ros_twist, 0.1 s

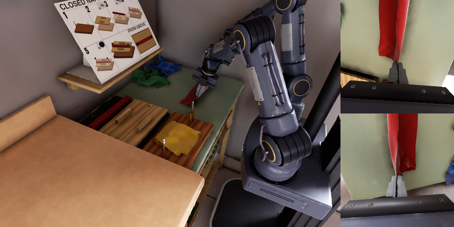R 445 -371 87, 25 -6 -97, 97 1 25, 2. L 449 -102 86, 25 0 -97, -97 0 -25, 2. Base. Camera 161 797 680, 35 -71 -61, -89 -45 1

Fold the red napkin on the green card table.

right_twist: {linear: {x: -0.087, y: -0.001, z: -0.082}, angular: {x: 0.00, y: -0.11, z: 0.01}}
right_gripper: {position: 0.001}
left_twist: {linear: {x: -0.086, y: 0.002, z: -0.082}, angular: {x: 0.00, y: -0.19, z: 0.00}}
left_gripper: {position: 0.001}
cmd_vel: {linear: {x: 0.000, y: 0.000}, angular: {z: 0.00}}
